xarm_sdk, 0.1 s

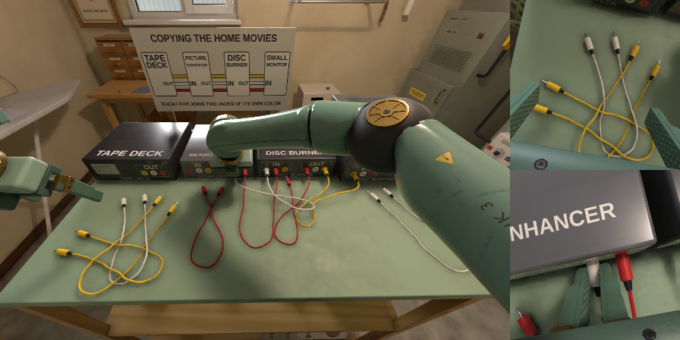R 632 62 46, 45 0 -89, 1 -100 1, 11. L 424 366 171, 44 -1 -90, -1 -100 1, 110. Base. Head 0 41. Camera 176 0 454, 75 0 -66, 0 -100 0
right.set_servo_cartesian([632.1, 61.6, 45.9, 179.4, -26.5, 1.0])
right.set_gripper_position(87)
left.set_servo_cartesian([424.4, 365.6, 171.5, 179.6, -25.8, -0.2])
left.set_gripper_position(850)
base.move(0.0, 0.0, 0.0)
head.move(0.0, 41.4)

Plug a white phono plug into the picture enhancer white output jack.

right.set_servo_cartesian([635.3, 60.8, 45.3, 179.5, -27.4, 0.9])
right.set_gripper_position(0)
left.set_servo_cartesian([426.0, 365.7, 170.7, 179.6, -25.7, -0.2])
base.move(0.1, 0.0, 0.0)
